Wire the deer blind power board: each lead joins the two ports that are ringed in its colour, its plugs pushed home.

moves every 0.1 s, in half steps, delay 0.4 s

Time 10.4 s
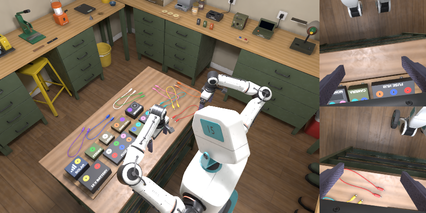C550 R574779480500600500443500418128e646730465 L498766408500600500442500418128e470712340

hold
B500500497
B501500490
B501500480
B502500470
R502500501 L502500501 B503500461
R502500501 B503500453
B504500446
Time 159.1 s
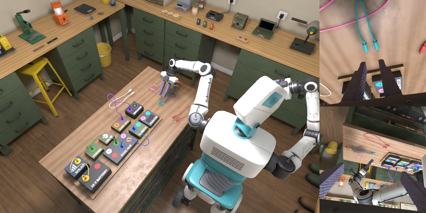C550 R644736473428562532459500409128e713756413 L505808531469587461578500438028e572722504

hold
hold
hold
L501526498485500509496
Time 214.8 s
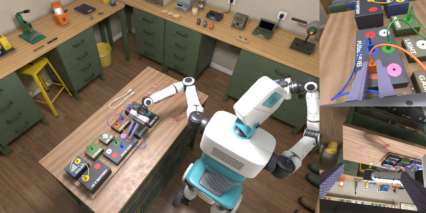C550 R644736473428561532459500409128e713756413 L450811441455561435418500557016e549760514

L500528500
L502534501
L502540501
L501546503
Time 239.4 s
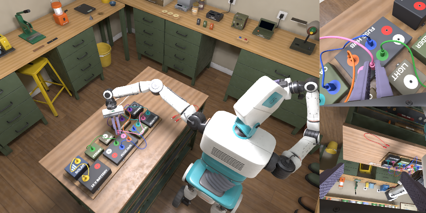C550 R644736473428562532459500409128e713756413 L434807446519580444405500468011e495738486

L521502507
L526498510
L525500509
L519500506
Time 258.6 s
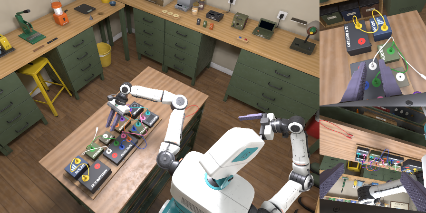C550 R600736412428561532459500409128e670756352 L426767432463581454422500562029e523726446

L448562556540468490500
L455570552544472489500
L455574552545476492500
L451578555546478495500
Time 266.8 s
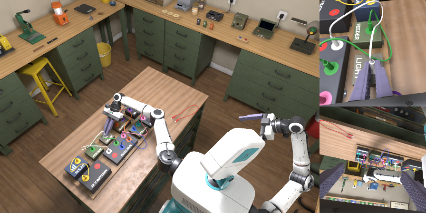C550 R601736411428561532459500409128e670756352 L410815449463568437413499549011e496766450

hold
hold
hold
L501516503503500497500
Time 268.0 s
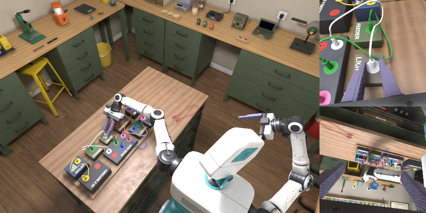C550 R600736412428561532459500409128e670756352 L410816449463566435413499549028e497767450

L523418537507522494500
L521414531510538492500
L517414521514548489500
L513414515513552486500
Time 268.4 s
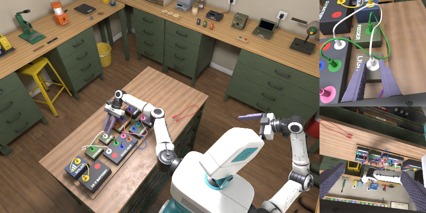C550 R600736412428562532459500409128e670756352 L412809453463567436414500551028e497764450

L509416509512554483500e559408485
L508416506510554483500e544396476
L512416503508554482500
L525422503506554481500
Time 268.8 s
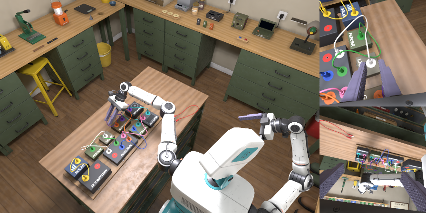C550 R600736412428562532459500409128e670756352 L417790460451576456433500574028e512751452

L540430503505554480500
L557444504500554480500
L572460506498554479500
L580474508496554479500
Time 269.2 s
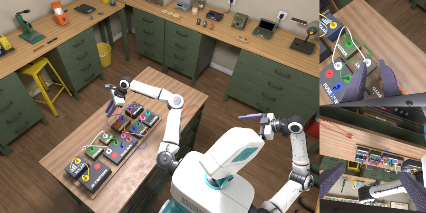C550 R600736412428562532459500409128e670756352 L419771461450585484469500595028e522729447

L584488507496554479500
L586498508494554480500
L586504508491554481500e515464456
L586510508489554482500e511470461
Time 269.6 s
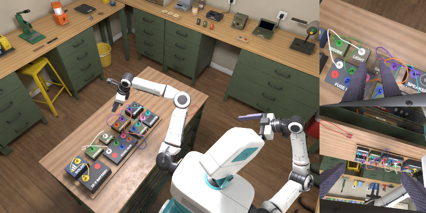C550 R600736412428561532459500409128e670756352 L433760462462592504511500599028e528710436

L585512506487552481500
L584516507486552483500
L584520509485554484500
L583524507484554486500
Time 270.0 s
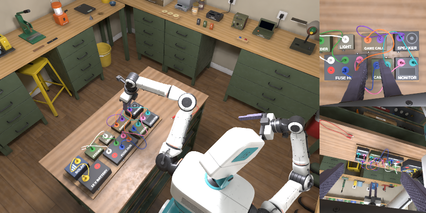C550 R600736412428562532459500409128e670756352 L453759464480597512551500586028e533700425

L581526506482554487500
L580532508481552489500
L578538507479552493500
L574542505480554495500
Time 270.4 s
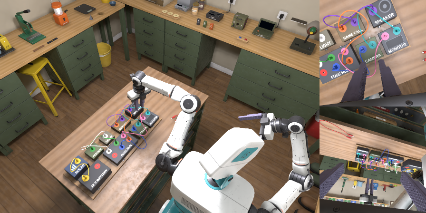C550 R600736412428562532459500409128e670756352 L471763465496600505581501558028e536697420

L572546506480554495500e522516505
L569550507479552497500
L565556507479552502500
L561562506480554504500
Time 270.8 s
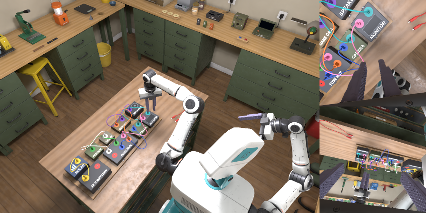C550 R600736412428562532459500409128e670756352 L489771467501599490598501520028e540699420

L556564503480554504500
L549568503481552507500
L544572505482552510500
L538568504485548509500
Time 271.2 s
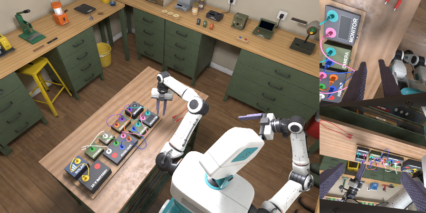C550 R600736412428562532459500409128e670756352 L504783468493596475598501478028e547705422

L530562502487542509500
L521552503490534508500
L514538502493526506500
L508520501498514504500
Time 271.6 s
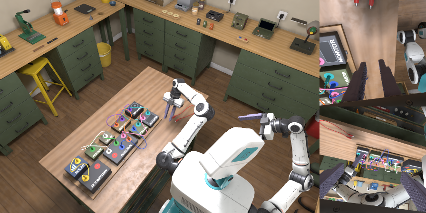C550 R600736412428562532459500409128e670756352 L515798469475591467581500441028e556716423

hold
hold
hold
B502500500
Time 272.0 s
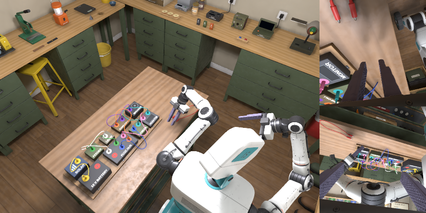C550 R600736412428562532459500409128e670756352 L519808469462587468564500423028e563724423

B510500500
B524500500
B538500500
B546500500
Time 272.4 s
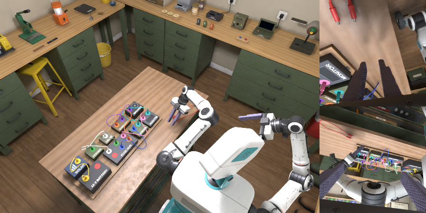C550 R600736412428562532459500409128e670756352 L519809469462587469564500423028e563725422

B545500500
B536500500
B520500500
hold
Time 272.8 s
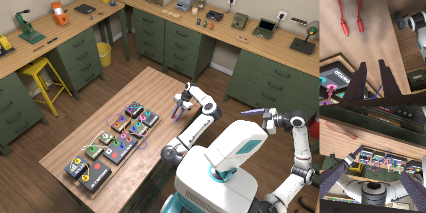C550 R607736422428562533459500409128e675756360 L526808479462587469564500423028e569725430

hold
hold
hold
hold
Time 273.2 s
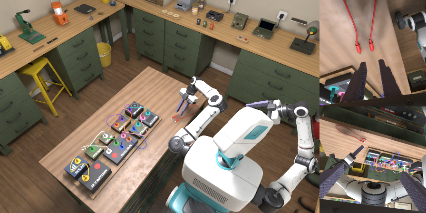C550 R615737433428561532459500409128e684756373 L535809491461587468564500423028e578725443

hold
hold
L496526498490500513497
L495550496478500525500
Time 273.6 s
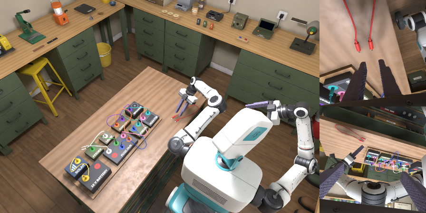C550 R614736432428561532459500409128e684756372 L534809490462587468564500423028e578725443

L497560497477500527500
L498558499481500522500
L498548499490500513500
L500540500
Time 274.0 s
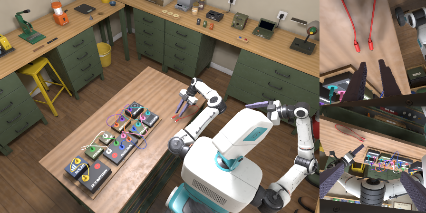C550 R614736432428561532459500409128e684756372 L533812489456582464564500423026e578728444

L501528498
L500520500501500498475
L502510501
hold
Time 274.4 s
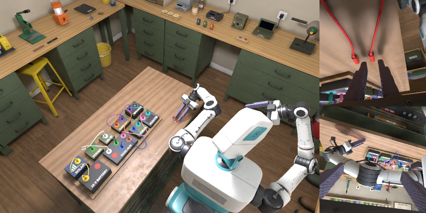C550 R614736432428562532459500409128e684756372 L533824489445570455564500423025e577746451

hold
hold
hold
hold
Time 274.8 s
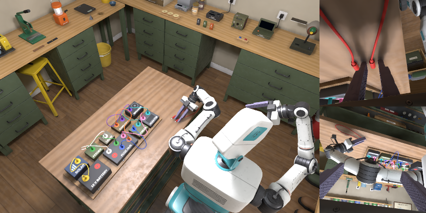C550 R614736432428562532459500409128e684756372 L533827489446571455564500423025e576748452

hold
L497474497500498500500
L496446494500490500500
L495430491500468500500
L493428490500448500500
L493428492500438500500
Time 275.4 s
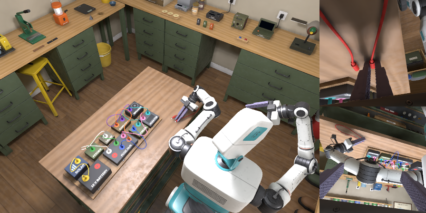C550 R614736432428561532459500409128e684756372 L533827489446571455564500423011e576748452

L493428490498436499500
L494428489498438499500e435462532
L493426490500438500500e430444523
L493424490500438500500e410416514
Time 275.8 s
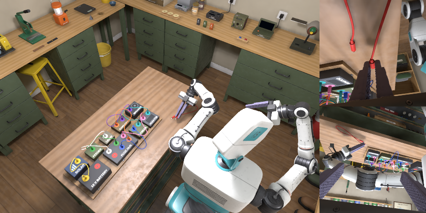C550 R614736432428561532459500409128e684756372 L532813488457571444580500439011e572741455

L493424490498438499500e394404501
L496424489498440499500e393408489
L495424491499440502500e404416474
L493422490499438502500e422426463
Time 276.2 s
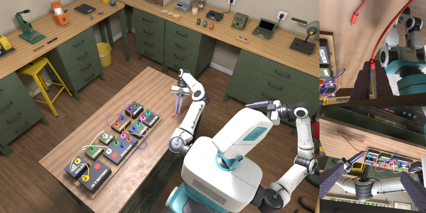C550 R614736432428561532459500409128e684756372 L531797486489571431599500484011e557731462

L494422489500438500500e441434456
L495420491498440499500e459440451
L495418491497440501500e472444446
L493418490499440502500
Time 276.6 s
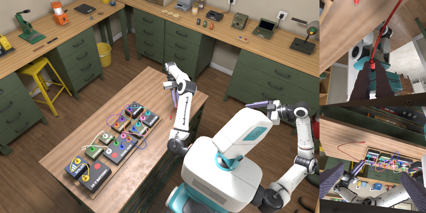C550 R614736432428561532459500409128e684756372 L530780484522571433595500531011e534711459

L494418489500440500500
L494416489498440499500
L493416490498442499500
L493414490500442500500e516460426
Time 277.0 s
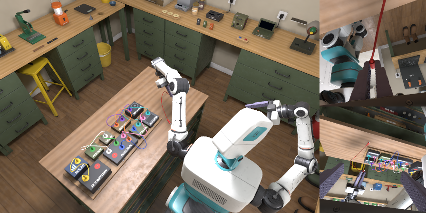C550 R614736432428561532459500409128e684756372 L528762481550571451570500571011e524697448

L494414489500442500500e523464425
L494412489500442500500e532472429
L495412491497442501500e538480431
L495410491498442499500
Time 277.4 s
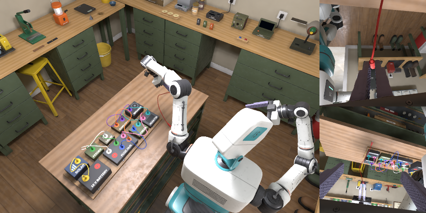C550 R614736432428561532459500409128e684756373 L527743479568571479530500595011e525686433

L493410490500444500500
L493416490500448500500
L495424491498454499500
L496440494498464499500
